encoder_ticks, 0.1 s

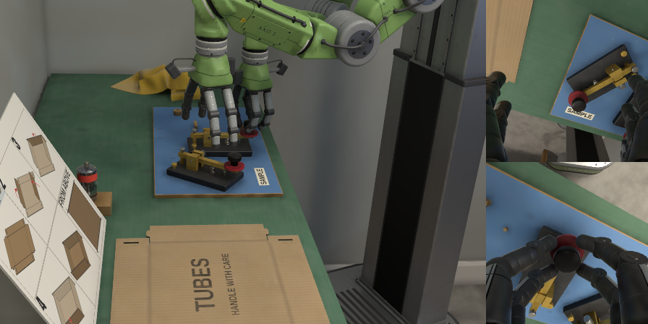R joints -27 -11 38 81 128 137 57, 420 -28 78, 0 0 -100, -14 99 0, 19, tips 18 -18 147, 18 18 147, -18 18 147, -18 -18 147. L joints -5 35 5 73 118 150 -147, 608 148 167, 0 0 -100, 0 -100 0, 126, tips 18 74 147, 18 -74 147, -18 -74 147, -18 74 147. Torso joints 806. Base. Camera 1149 1320 705, -42 -80 -43, -89 45 5
1743,1921,2479,2968,3503,3608,2696,19,18,-18,147,18,18,147,-18,18,147,-18,-18,147,1987,2449,2108,2881,3390,3757,380,126,18,74,147,18,-74,147,-18,-74,147,-18,74,147,806,0,0,2048

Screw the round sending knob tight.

1744,1900,2523,2935,3517,3589,2394,19,18,-18,147,18,18,147,-18,18,147,-18,-18,147,1987,2450,2107,2880,3391,3756,380,126,18,74,147,18,-74,147,-18,-74,147,-18,74,147,806,0,0,2048
